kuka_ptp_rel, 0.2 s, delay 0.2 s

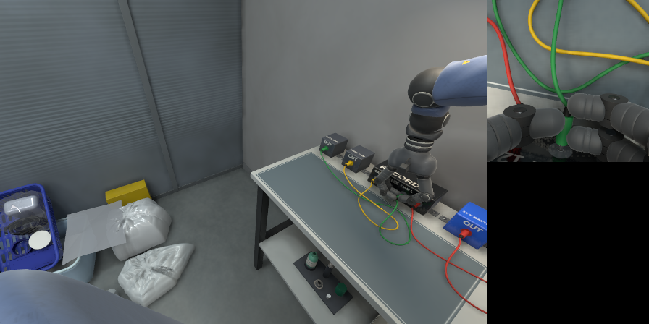R joints 119 7 -125 90 -69 32 87, 783 12 29, -9 -14 -99, 17 97 -15, 1, tips 0 -14 159, 15 9 161, -15 10 160. Torso joints 454. Base. Camera 119 57 523, 58 55 -61, 69 -73 0

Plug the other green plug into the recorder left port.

PTP_REL {A1 -0.17, A2 0.09, A3 -0.20, A4 -0.52, A5 0.16, A6 -0.09, A7 -0.66}
GRIP(0.0)
